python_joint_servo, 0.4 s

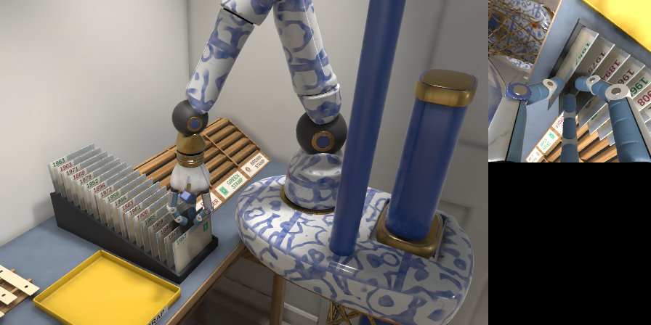R joints -24 14 17 140 -11 26 51, 286 188 135, 3 0 -100, 100 0 3, 18, tips 0 -17 146, 15 8 147, -15 8 146. Torso joints 580. Base. Camera -192 815 704, 42 -77 -47, -87 -49 3
arm.servo_j([-0.424, 0.240, 0.299, 2.451, -0.195, 0.447, 0.893])
arm.gripper.move(0.018)
arm.move_thumb(0.000, -0.017, 0.146)
arm.move_index(0.015, 0.008, 0.147)
arm.move_middle(-0.015, 0.008, 0.146)
torso.move(0.580)
base.move(0.000, 0.000, 0.000)

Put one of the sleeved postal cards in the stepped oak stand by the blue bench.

arm.servo_j([-0.463, 0.299, 0.260, 2.470, -0.251, 0.369, 0.949])
arm.gripper.move(0.011)
arm.move_thumb(0.000, -0.014, 0.145)
arm.move_index(0.010, 0.006, 0.145)
arm.move_middle(-0.011, 0.006, 0.144)
